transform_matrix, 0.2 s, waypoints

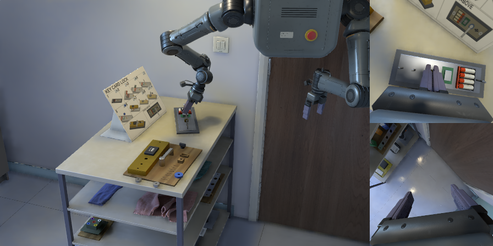R 235 -176 107, 9 7 -99, 63 -78 1, 94. L 300 468 77, -8 47 -88, 99 15 -1, 6. Base. Camera -1853 307 1040, 90 7 -43, 7 -100 -1
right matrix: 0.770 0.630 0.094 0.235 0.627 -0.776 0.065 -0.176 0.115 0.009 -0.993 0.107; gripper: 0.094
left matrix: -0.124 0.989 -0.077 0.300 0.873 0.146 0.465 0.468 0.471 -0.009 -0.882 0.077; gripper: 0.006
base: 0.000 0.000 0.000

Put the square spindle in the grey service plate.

right matrix: 0.770 0.630 0.094 0.235 0.627 -0.776 0.066 -0.176 0.115 0.008 -0.993 0.107
left matrix: -0.125 0.989 -0.075 0.300 0.873 0.146 0.465 0.468 0.471 -0.007 -0.882 0.076; gripper: 0.000
